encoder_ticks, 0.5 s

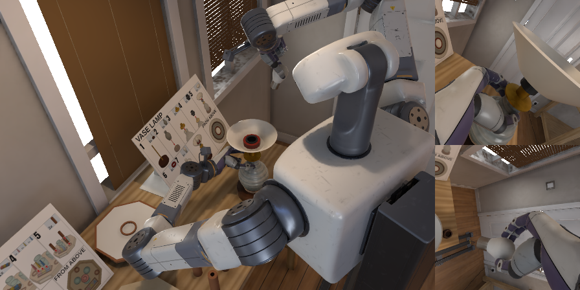R joints 137 32 -113 112 97 -110 86, 447 -210 458, -29 -37 -88, 86 -50 -7, 36, tips 15 20 124, 24 71 125, 6 70 125, -10 43 56, -22 42 51. L joints 47 28 -74 86 131 -36 -7, 453 -94 157, -60 -73 -31, -77 64 0, 36, tips 15 -20 124, 24 -69 126, 6 -73 126, -10 -43 56, -22 -42 51. Torso joints 770. Base. Camera -247 485 1066, 62 -40 -67, -61 -79 -9
3606,2408,759,3327,3154,802,3030,36,15,20,124,24,71,125,6,70,125,-10,43,56,-22,42,51,2584,2368,1204,3022,3543,1643,1970,36,15,-20,124,24,-69,126,6,-73,126,-10,-43,56,-22,-42,51,770,0,0,2048

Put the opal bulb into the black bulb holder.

3644,2219,682,3364,3128,923,2947,21,17,42,119,23,61,123,6,62,123,-10,42,56,-21,42,51,2585,2368,1200,3023,3541,1647,1976,21,21,-46,117,22,-57,122,6,-59,121,-10,-43,56,-21,-41,51,771,0,0,2048
